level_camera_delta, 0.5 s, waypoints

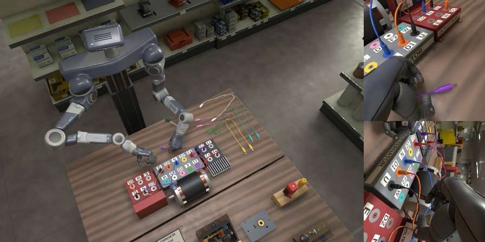R -259 1421 619, 23 71 -66, 94 0 33, 15, tips 17 26 106, 17 68 108, 6 44 74, -10 41 66, -21 40 59. L -166 1559 807, -45 89 4, 9 0 100, 12, tips 17 -28 106, 17 -66 108, 6 -44 74, -10 -40 66, -22 -39 60. Base. Camera 1587, -5 84 54, 100 5 0

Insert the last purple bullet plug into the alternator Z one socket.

R499500500500500500501t500501500i500500500m500500501r500500500l500500500 L465527504500503500496t500497499i500504500m500500500r500500500l501500501 B500500500
